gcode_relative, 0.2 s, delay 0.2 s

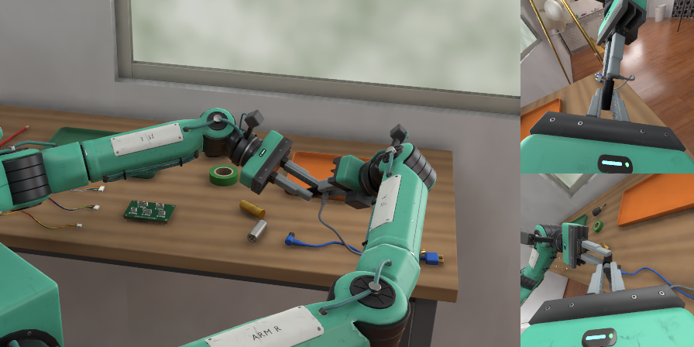R 823 -2 960, 13 83 -54, 71 -46 -53, 13. L 827 47 938, 29 -90 -34, -90 -12 -43, 19. Camera -264 -823 1736, 65 59 -48, 68 -73 3

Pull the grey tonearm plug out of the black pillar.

T1 G91 G1 X-1.2 Y-4.4 Z2.7 A0.0 B0.0 C0.0 S0.0
T2 G91 G1 X0.0 Y0.0 Z0.0 A0.0 B0.0 C0.0 S0.3
